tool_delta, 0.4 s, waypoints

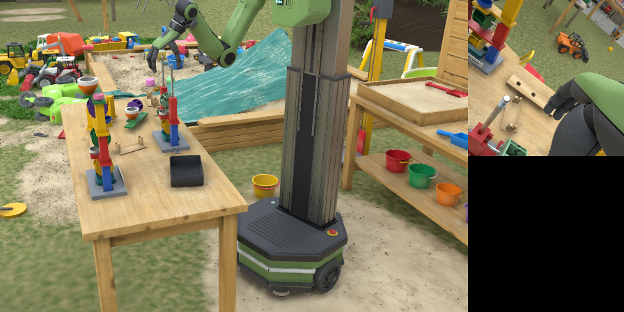R -246 468 1811, 6 100 7, -93 8 -37, 78, tips 15 0 125, 21 93 126, 4 93 125, -12 94 121. Base. Camera 776, 1 42 91, 100 -1 0

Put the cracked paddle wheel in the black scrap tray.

R506511633501505500501t500500500i500500500m500500500r500500500 B500500500
